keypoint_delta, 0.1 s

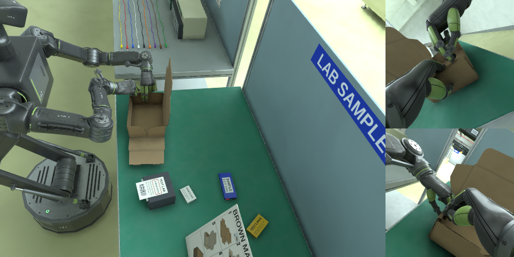R -196 1027 1063, 36 88 30, 85 -45 29, 0, tips 16 56 118, 24 48 124, 5 40 119, -10 43 56, -22 42 51. L -152 1083 1088, 7 86 -50, -11 50 86, 5, tips 15 -48 121, 23 -68 124, 6 -67 125, -10 -43 54, -22 -41 51. Base. Camera 1117, 7 77 64, 100 -10 0

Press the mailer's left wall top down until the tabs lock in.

R502518501496503494496504494t505525482i494482490m499491494r500501500l500500500 L499512496496499497495505505t503485493i499511498m499512495r500500501l501501501 B500500500
